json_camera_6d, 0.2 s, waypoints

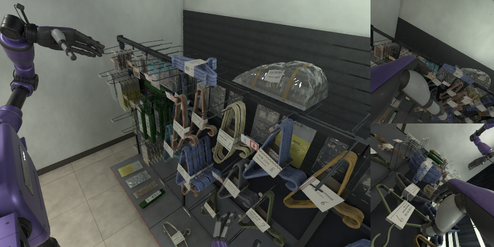R 268 497 938, 74 -41 53, -67 -56 49, 115, tips 26 11 218, 37 152 219, 7 152 219, -22 153 212, -48 156 191. L -518 -380 1076, 81 59 0, -37 51 -78, 168, tips 26 19 216, 37 -182 218, 7 -183 219, -22 -184 213, -49 -181 180. Camera 2247, 0 -82 -57
{"right": {"position": [0.268, 0.497, 0.938], "rotation": [-0.095, 0.722, 0.686, -0.667, -0.558, 0.495], "gripper": 0.115, "thumb": [0.026, 0.011, 0.218], "index": [0.037, 0.152, 0.219], "middle": [0.007, 0.152, 0.219], "ring": [-0.022, 0.153, 0.212], "little": [-0.048, 0.156, 0.191]}, "left": {"position": [-0.518, -0.380, 1.076], "rotation": [0.455, -0.628, -0.631, -0.368, 0.513, -0.775], "gripper": 0.168, "thumb": [0.026, 0.019, 0.216], "index": [0.037, -0.182, 0.218], "middle": [0.007, -0.183, 0.219], "ring": [-0.022, -0.184, 0.213], "little": [-0.049, -0.181, 0.180]}}

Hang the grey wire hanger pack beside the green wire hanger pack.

{"right": {"position": [0.218, 0.500, 0.926], "rotation": [-0.034, 0.681, 0.731, -0.671, -0.558, 0.489], "gripper": 0.114, "thumb": [0.026, 0.011, 0.217], "index": [0.037, 0.153, 0.219], "middle": [0.007, 0.153, 0.219], "ring": [-0.022, 0.153, 0.212], "little": [-0.048, 0.156, 0.191]}, "left": {"position": [-0.518, -0.381, 1.076], "rotation": [0.454, -0.629, -0.631, -0.365, 0.515, -0.775], "gripper": 0.168, "thumb": [0.026, 0.019, 0.216], "index": [0.037, -0.182, 0.218], "middle": [0.007, -0.183, 0.219], "ring": [-0.022, -0.184, 0.213], "little": [-0.049, -0.181, 0.180]}}
